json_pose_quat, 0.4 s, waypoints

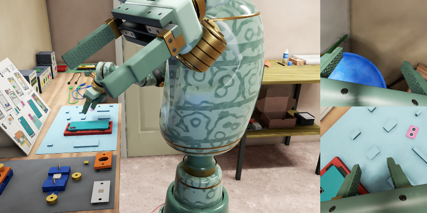R 475 -226 55, 46 -18 -87, -38 -93 -1, 50. L 203 610 451, 70 52 -50, 61 -79 2, 110. Base. Camera 113 918 531, 4 -93 -37, -100 -4 1
{"right": {"position": [0.475, -0.226, 0.055], "rotation": [0.047, 0.948, -0.186, 0.253], "gripper": 0.050}, "left": {"position": [0.203, 0.610, 0.451], "rotation": [0.151, -0.818, -0.283, -0.478], "gripper": 0.110}, "base": [0.000, 0.000, 0.000]}

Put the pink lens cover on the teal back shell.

{"right": {"position": [0.487, -0.281, 0.048], "rotation": [0.090, 0.907, -0.331, 0.244], "gripper": 0.023}}
